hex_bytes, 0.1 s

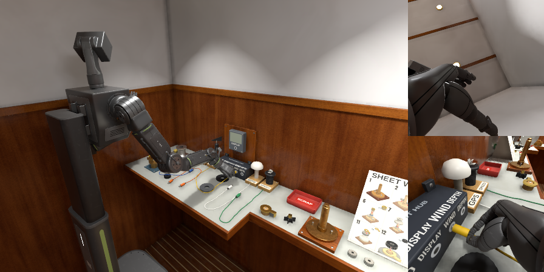R 152 688 1166, 35 81 47, 74 8 -67, 0, tips 13 29 104, 14 46 106, 5 37 59, -9 34 53, -18 33 47. L -448 243 1354, -6 -70 72, -57 61 55, 81, tips 13 10 103, 18 -89 104, 3 -90 105, -11 -90 102, -24 -88 86. Base. Camera 731, -1 35 94, 100 3 0

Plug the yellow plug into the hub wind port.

81C7F4810800800800FF58008008008008008008008008008008008007FD80C7F77FC7FF7FF800800800000800800800800800800800800800800800800800800800800800800
